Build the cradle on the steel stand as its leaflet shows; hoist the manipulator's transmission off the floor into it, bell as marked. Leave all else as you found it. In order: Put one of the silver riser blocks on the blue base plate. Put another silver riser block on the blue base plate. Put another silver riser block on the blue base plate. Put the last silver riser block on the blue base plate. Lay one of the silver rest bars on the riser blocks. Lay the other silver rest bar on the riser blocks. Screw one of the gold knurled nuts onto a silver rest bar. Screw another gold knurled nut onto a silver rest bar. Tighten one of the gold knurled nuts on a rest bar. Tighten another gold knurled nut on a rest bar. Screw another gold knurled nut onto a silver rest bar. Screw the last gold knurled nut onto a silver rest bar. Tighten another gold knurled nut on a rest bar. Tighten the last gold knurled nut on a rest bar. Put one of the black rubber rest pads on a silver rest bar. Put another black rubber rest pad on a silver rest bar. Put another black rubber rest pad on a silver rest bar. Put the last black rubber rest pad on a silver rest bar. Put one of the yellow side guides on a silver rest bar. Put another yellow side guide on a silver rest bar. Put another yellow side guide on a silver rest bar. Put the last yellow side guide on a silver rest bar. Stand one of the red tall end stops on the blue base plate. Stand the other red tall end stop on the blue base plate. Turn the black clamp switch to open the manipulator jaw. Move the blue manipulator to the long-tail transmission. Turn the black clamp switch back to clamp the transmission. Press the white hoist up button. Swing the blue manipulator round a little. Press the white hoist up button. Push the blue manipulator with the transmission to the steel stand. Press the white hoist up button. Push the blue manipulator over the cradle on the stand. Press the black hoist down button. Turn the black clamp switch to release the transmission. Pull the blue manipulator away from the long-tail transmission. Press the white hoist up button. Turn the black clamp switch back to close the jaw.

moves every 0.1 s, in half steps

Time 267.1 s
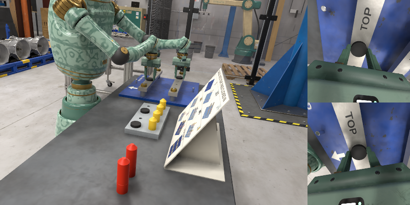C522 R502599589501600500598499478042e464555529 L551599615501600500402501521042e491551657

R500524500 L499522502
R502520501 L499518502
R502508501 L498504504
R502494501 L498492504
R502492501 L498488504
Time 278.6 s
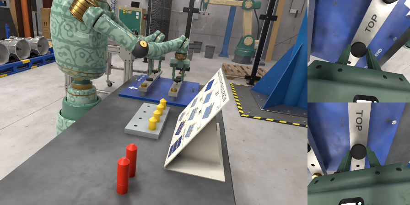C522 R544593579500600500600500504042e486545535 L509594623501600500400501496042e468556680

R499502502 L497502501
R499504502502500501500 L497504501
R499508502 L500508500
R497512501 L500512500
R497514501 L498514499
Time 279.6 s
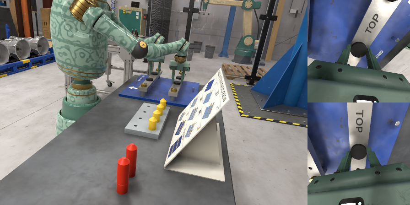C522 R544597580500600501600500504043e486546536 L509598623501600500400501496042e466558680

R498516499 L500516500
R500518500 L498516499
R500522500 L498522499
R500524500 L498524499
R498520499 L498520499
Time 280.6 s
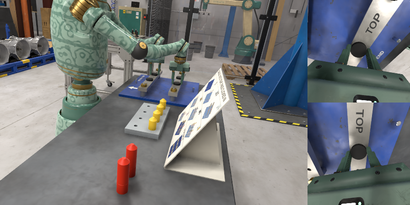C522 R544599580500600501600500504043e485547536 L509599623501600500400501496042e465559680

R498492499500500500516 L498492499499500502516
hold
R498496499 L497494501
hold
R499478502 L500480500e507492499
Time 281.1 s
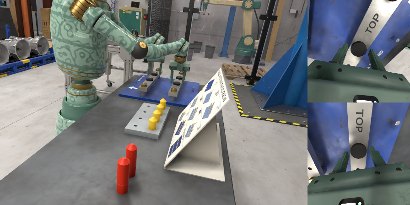C522 R544597580500600501600500504059e485547536 L509598623500600500400500496058e466558680

R497440501 L498442499e525468508
R484430492500500500494 L512428495500500500494e540452505
R458452481 L538442488502500501500e545456483
R455480479 L560466479e538472457
R476494490 L573488472
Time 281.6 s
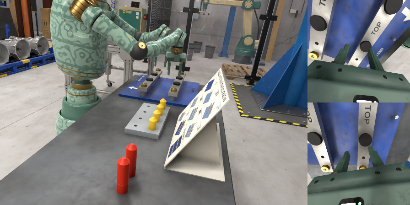C522 R537585576501600501600499504053e485547528 L519584620500600500400500496052e475548676

R492500498 L580504471
L583508470
R498500499 L564506476
L528502490
hold
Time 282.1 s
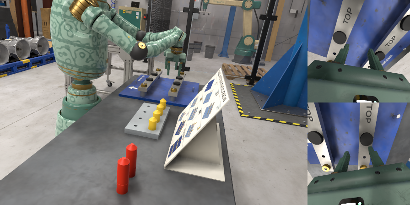C522 R536585577500600501600500504053e485547527 L534585614499600500400499496052e481545660

hold
hold
hold
hold
B499495498
B498487493
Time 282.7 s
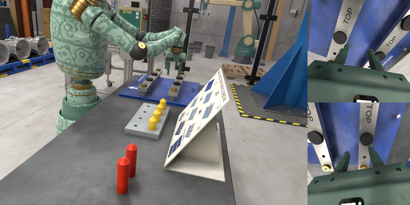C522 R536585576500600500600500504053e485547526 L534585614500600500400500496052e481545659

R498498495500500500500 B497478489
B496469484
R499500497 B495461480
B493455477
B492450475
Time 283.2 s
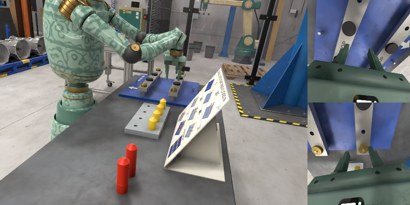C522 R533585548500600500600500497053e478547502 L533585586500600500400500503052e483545635

B492446473
B492445472
B492445473
B492446473
B492449474
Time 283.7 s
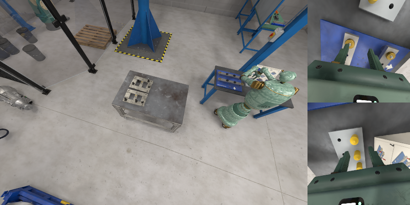C563 R991870576500600500521500598053e999832514 L954870583500600500479500402052e896830543

B493456478
R496498500 B494462481
B496469484
B497478489
B498487494
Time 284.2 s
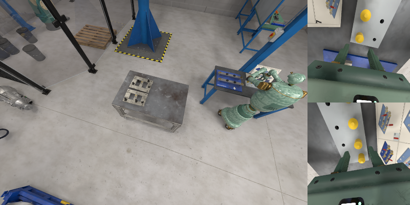C563 R999870565499600500528500596053e999832501 L982870575500600500473500404052e921830538

hold
hold
hold
hold
R499544497 L499544497
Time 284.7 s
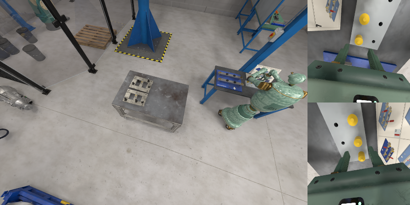C563 R999870564500600500528500596053e999832500 L983870574500600500472500404052e922830538

R495590496 L496590498
R497598497 L498598499
R499582497 L501582498
R499560497 L499558497503500499500
R499538497 L498536499
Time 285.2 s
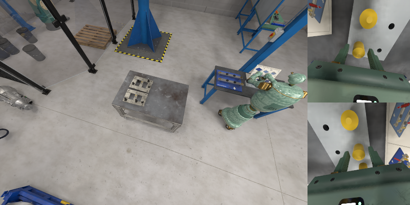C563 R999892564500600500528500596053e999840496 L982892574500600500472500404052e924838532

R501518498 L500518500
L501506498
hold
R500498500500500500460 L500498500500500500460
R500500500500500500460 L500498500500500500460
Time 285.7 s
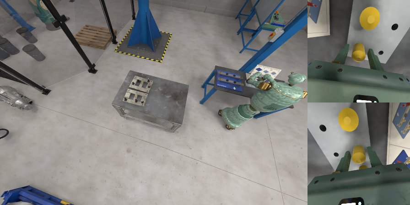C563 R999894564500600500528500596032e999840496 L982895575500600500472500404040e924839532

R500500500500500500469 L501498498500500500460
hold
R499492497 L500492500
R499462497 L500458500
R500428500 L498422499
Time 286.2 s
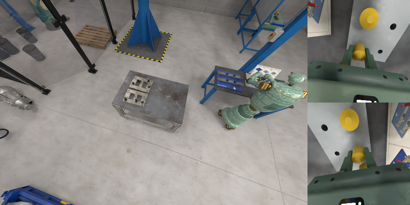C563 R999891564500600500528500596031e999840496 L983891575500600501472501404031e923838533

R500412500 L498406499
R497412501 L497406501
R494412508 L485408509
R489418517 L468418519
R473440539 L447440534
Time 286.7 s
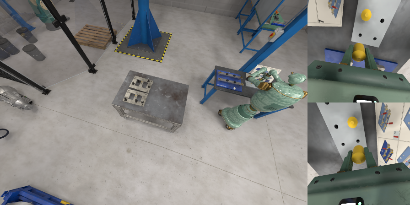C563 R999868566500600500528500596031e999830502 L979866577500600501472501404031e919829539

R465468553 L431468545
R474486537 L424488553
L421498554
L423502550
R501498498 L423502550e470502500
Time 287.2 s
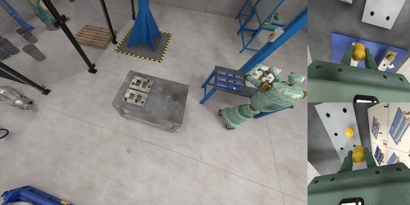C563 R999864573500600500528500596031e999824508 L959863591500600500472500404031e907826542

L422504552
L428504548
L455500531
hold
hold
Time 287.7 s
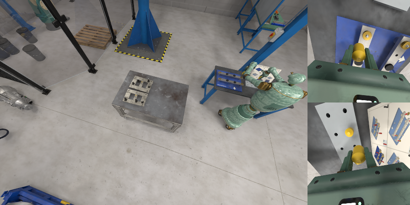C563 R999863573500600500528500596031e999824508 L944864601500600500472500404031e903825543

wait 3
R501498498
hold
L501498498
R501500498
hold
R501498498
B500502500
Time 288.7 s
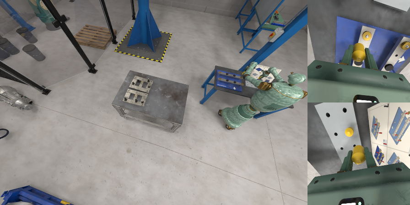C563 R999864573499600500528500596031e999824508 L944864600500600500472500404031e903825543

B500510502
B501520504
B502530506
B502540508
L498500499 B502547509
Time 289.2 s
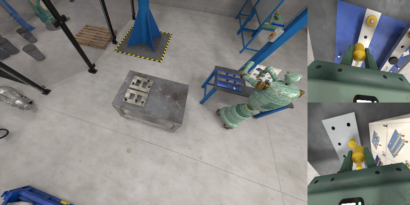C563 R998864578499600500526500597031e999824513 L929864604500600500474500403031e888825546

B502552510
B502556511
B502558511
B502557511
B502555510
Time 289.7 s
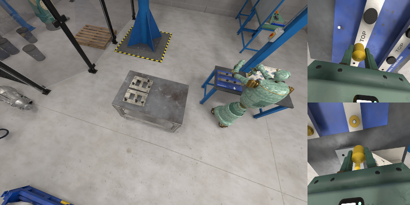C563 R962864589500600500522500598031e994824525 L892864612500600500478500402031e854825552

B502551509
B502545509
B502536507
B501527505
B501517503
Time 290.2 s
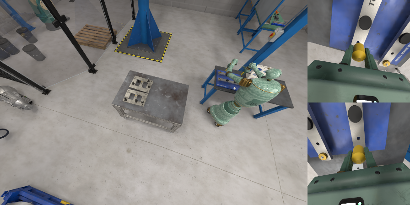C563 R936864596500600500519500598031e970824533 L866864617500600500481500402031e830825556

hold
hold
hold
hold
hold
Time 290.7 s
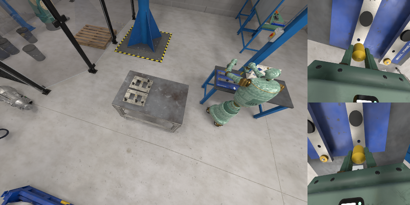C563 R935863597499600500519500598031e968824534 L864864617500600500481500402031e828825556

hold
hold
R501526498 L501526498
R500554500 L498552499
R500558500 L498556499
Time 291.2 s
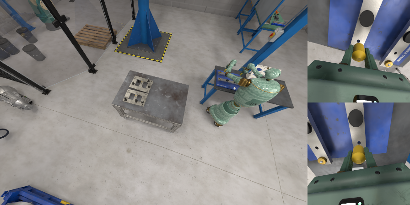C563 R935870597500600500519500598031e967827533 L864870617500600500481500402031e829827555

R500542500 L500542500
R501522498503500499500 L501522498
hold
hold
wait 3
R498498499 L498498499
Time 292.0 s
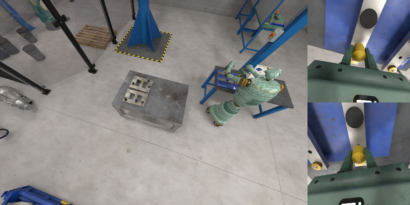C563 R935876597500600501519499598031e967829532 L864876617500600500481500402031e829829554

hold
L498498499
hold
hold
R498502499 L500502500
R497504501 L500504500
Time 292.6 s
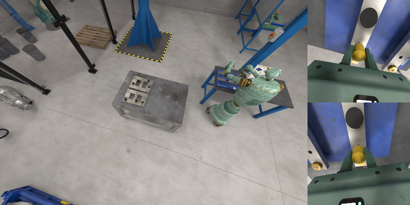C563 R935876597500600501519499598031e966829532 L863876618500600500481500402031e829829554

R498508499 L501508498
R500512500 L501512498
R501514498 L501514498
R499512497 L500512500
R500508500 L498506499
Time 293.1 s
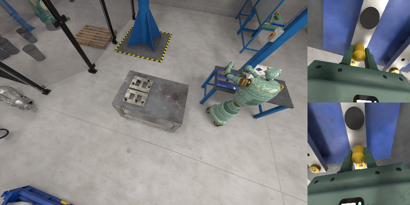C563 R934879597500600500519500598031e965830531 L864879618500600500481500402031e830830554

hold
L501500498
hold
R501500498499500502500 L501500498
R501510498 L498510499
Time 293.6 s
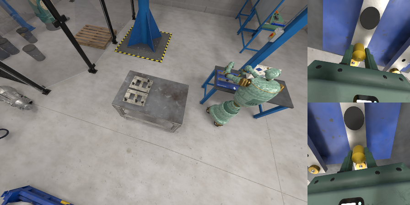C563 R934880597500600500519500598031e965830531 L864880618500600500481500402031e830831554

R501518498500500500521 L498518499500500500521
R498512499 L501514498
R500504500
hold
R501494498 L500490500
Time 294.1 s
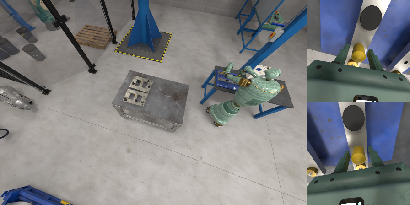C563 R934883597500600500519500598052e965831531 L864883617500600500481500402052e830831553

R499466497 L501452498
R501438498 L509416493
R512434488 L540428478
R523446475 L573460461
R538476462 L590486451
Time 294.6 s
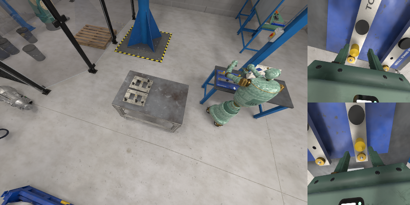C563 R937869594500600501519499598052e971829531 L872869613500600501481501402052e831829555

R543500455 L595498449
R529506467 L597504445
L596504447
L594506446
L587504452e555508488
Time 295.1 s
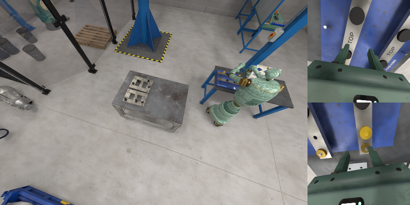C563 R943870588500600501519500598052e979832527 L899870599500600501481500402052e844831554

L554502468
L517500490
R498500499
L498498499501500498500
hold
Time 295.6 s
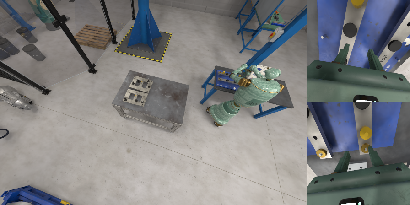C563 R943870588500600500519500598052e978832527 L906870595500600501481501402052e849831553

hold
hold
B500496499
B499487498
B499478497
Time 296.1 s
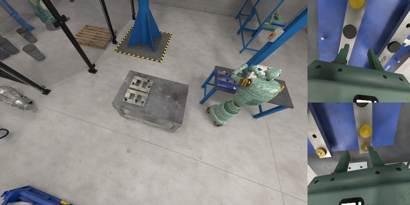C563 R945870587500600500519500598052e981832526 L908870594501600501481501402052e851832552

B499470495
B498462493
B497456492
B497450492
B497445491
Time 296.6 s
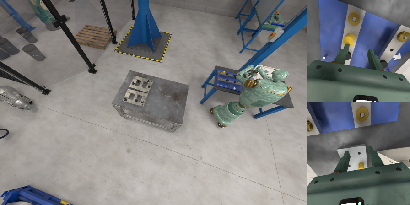C563 R970870580500600500522500598052e999832518 L934870588500600501478501402052e876832548

B497443490
B497442490
B497441490
B496442490
B497445490
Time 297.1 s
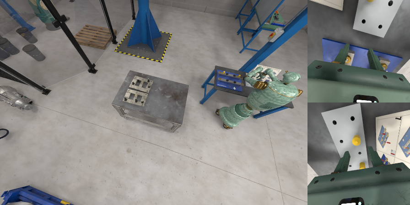C563 R999870569500600500526500597052e999832506 L970870578500600501475501403052e910832540

B497450491
B497455492
B498462493
B499470495
B499478497
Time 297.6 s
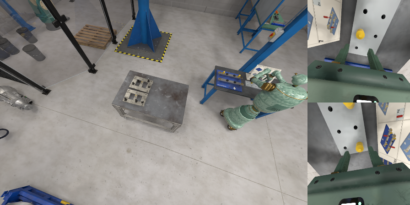C563 R999870560499600500528500596052e999832496 L997870570500600501472501404052e935832534

B499487498
hold
hold
hold
hold
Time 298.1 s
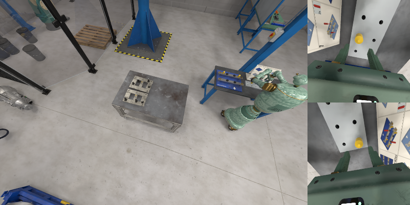C563 R999870559500600500529500596052e999832494 L999870569500600501472501404052e939832533

hold
hold
R501546498 L501546498
R503590497 L503590499
R503598497 L503600499
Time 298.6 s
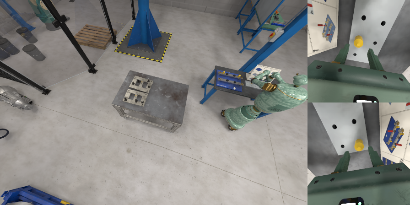C563 R999880559500600500529500596052e999837492 L999880569500600500472500404052e940835530

R500582500 L500582500
R499560497 L499558497
R499538497 L501538498
R500518500 L500518500
hold
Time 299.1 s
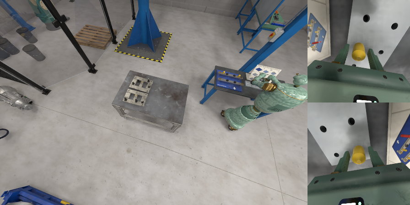C563 R999895559500600500529500596052e999841490 L999895569500600501471501404052e941839527

L498500499
R501498498500500500460 L500500500500500500460
R501498498500500500460 L500500500500500500460
R500498500500500500466 L501498498500500500463
hold
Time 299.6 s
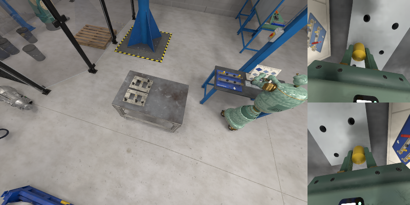C563 R999895559500600500529500596031e999841490 L999895569500600501472501404031e941839527

R498492499 L500490500
R501458498 L500452500
R501418498 L499410497
R499400497 L494390498
R497402497 L488390497
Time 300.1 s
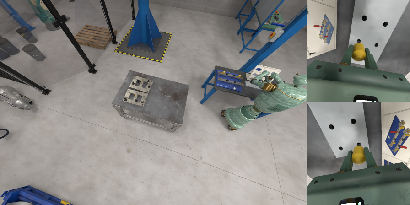C563 R999880558500600501529499596031e999837492 L999878569501600501472501404031e939836530

R486410486 L466406494
R472418469500500500500e535456515 L438424487e423458539
R455444447e541460506 L411456480e396468532
R442472430 L394484478e388488509
R438492426 L391500476e390500493
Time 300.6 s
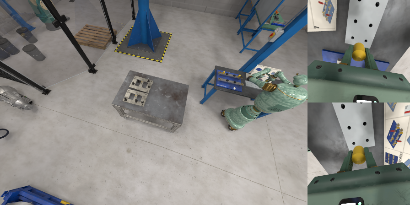C563 R999862548500600502529498596031e999828494 L981862565501600502472502404031e918829537

R436500426 L390502478e392502483
R435506423 L390504478e394502473
R439506427 L391504476e397498466
R461502453 L389506475e400496458
R487500484 L399504477e413494455
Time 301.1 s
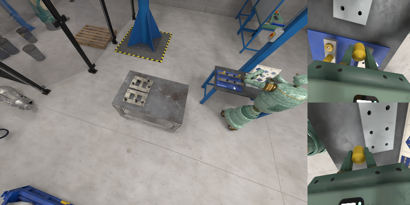C563 R999863531500600501529499596031e999828494 L951863559501600501472501404031e889829528

L438502487e447494471
L478500495
hold
hold
hold
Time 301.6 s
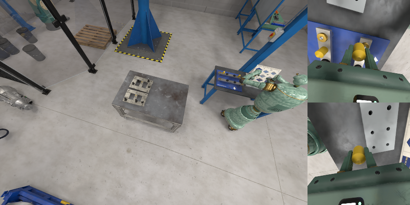C563 R999864530500600501529499596031e999828494 L943864558500600500471500404031e882829525

hold
L503500499
hold
L500500500
hold
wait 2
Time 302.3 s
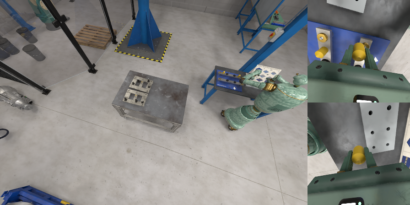C563 R999864530500600501529499596031e999828494 L944864558500600500472501404031e882829525

B500502500
B500508501
B501516503
B501525504
B501533506
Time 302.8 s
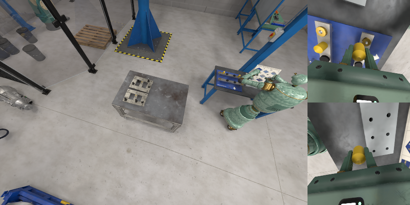C563 R999864533500600501528499596031e999828497 L936864560500600501472500404031e875829526

B501540507
B501545507
B502551508
L498500499 B502554509
B501557510
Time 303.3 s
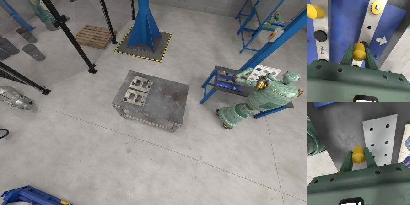C563 R977864542500600501525499597031e999828507 L908864567500600501475501403031e847829531

B501557510
B502556510
B502553509
B502550508
B501546508
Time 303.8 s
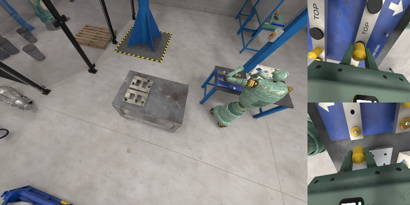C563 R943864551500600501521499598031e999828519 L874864573500600500479500402031e814829536

B501540507
B501533505
B501525504
B501517503
B500508502
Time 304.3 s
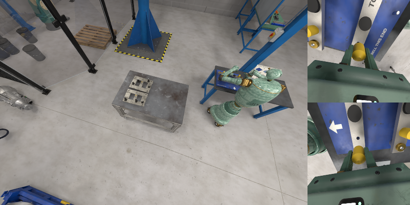C563 R925864556500600501520499598031e988828525 L855864576500600500481500402031e797829538

hold
hold
hold
hold
R490526502 L488526502
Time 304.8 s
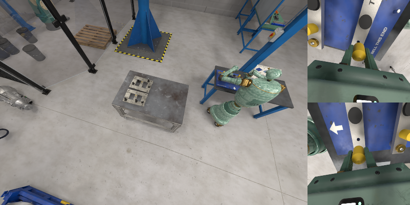C563 R925864556500600501519499598031e988828525 L854864576500600500481500402031e796829538

R485554505 L481552503
R486556503 L484554502500500500500
R493544501500500500500e481538479 L491544501
R498524499 L498524499
R499508497
